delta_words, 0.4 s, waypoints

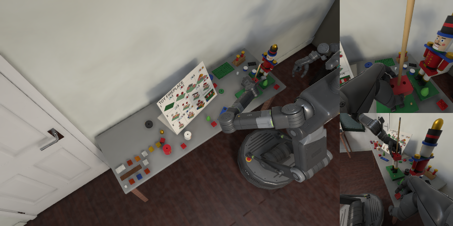R 769 1505 1021, -9 87 -49, -98 0 18, 24, tips 15 20 124, 15 74 126, 7 43 74, -10 40 66, -22 39 59. L 456 1509 983, 53 78 33, 54 -1 -84, 28, tips 15 -17 124, 16 -75 125, 7 -45 63, -10 -42 56, -22 -42 51. Base. Camera 1684, -7 89 45, 100 8 0

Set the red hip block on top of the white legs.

R right 0 tipaway 0 open 1t500500500i500500500m500501500r500500500l500500500 L down 3 close 15t504476494i502523495m500500500r500500500l500500500 B500500500
